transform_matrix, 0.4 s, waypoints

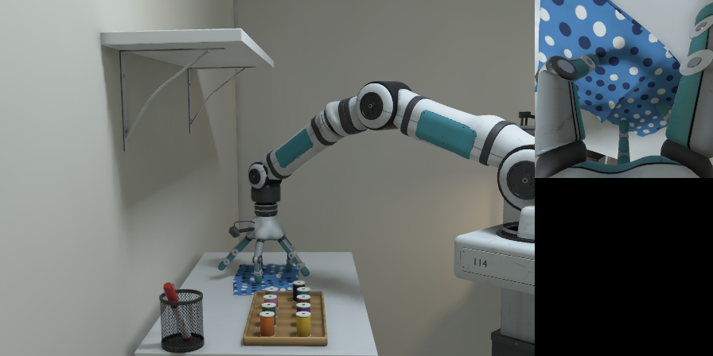R 99 -700 971, 0 0 -100, -87 -50 0, 118, tips 0 -67 147, 113 -37 129, 40 54 147, -39 54 146, -113 -37 129. Camera 1167 538 1410, -65 -75 -12, -75 66 -2
matrix: 0.501 -0.865 -0.004 0.099 -0.865 -0.501 -0.001 -0.700 -0.001 0.004 -1.000 0.971; gripper: 0.118; thumb: 0.000 -0.067 0.147; index: 0.113 -0.037 0.129; middle: 0.040 0.054 0.147; ring: -0.039 0.054 0.146; little: -0.113 -0.037 0.129

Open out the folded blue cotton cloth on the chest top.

matrix: 0.463 -0.886 -0.004 0.100 -0.886 -0.463 0.001 -0.701 -0.003 0.003 -1.000 0.976; gripper: 0.112; thumb: 0.000 -0.062 0.146; index: 0.113 -0.037 0.130; middle: 0.037 0.051 0.146; ring: -0.036 0.049 0.146
